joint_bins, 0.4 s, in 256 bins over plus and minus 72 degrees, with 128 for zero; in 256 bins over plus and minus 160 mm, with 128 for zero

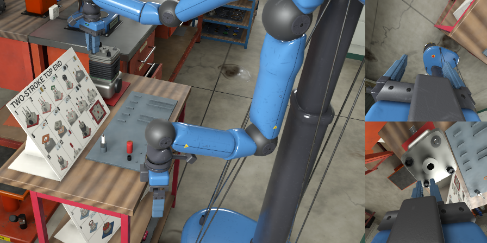R joints 15 48 51 0 -99 110, 675 -368 1015, 0 1 -100, -82 57 0, 21. L joints 26 -7 120 0 -113 -16, 348 347 940, 0 0 -100, 17 -99 0, 94. Torso joints 775. Base. Camera 309 1145 1775, -1 -81 -58, -100 -4 8

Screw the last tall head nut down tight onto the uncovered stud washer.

128 128 129 128 127 128 58 128 128 128 128 128 128 255 128 128 128 128
